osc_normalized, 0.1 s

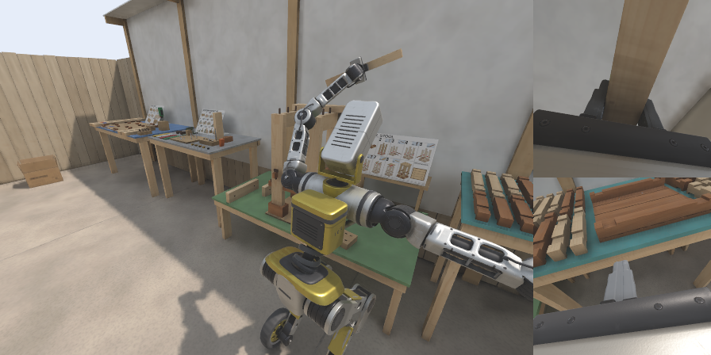R 393 -766 445, 93 -2 -38, 1 -100 7, 0. L 567 240 941, 94 32 13, -22 29 93, 38. Base. Camera -646 -395 870, 60 70 -38, 75 -66 -1

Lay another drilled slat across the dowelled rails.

[0.000, 0.000, 0.000, 0.000, 0.000, 0.000, 1.00, 0.000, 0.000, 0.000, 0.000, 0.000, 0.000, 0.50, 0.000, 0.000, 0.092]
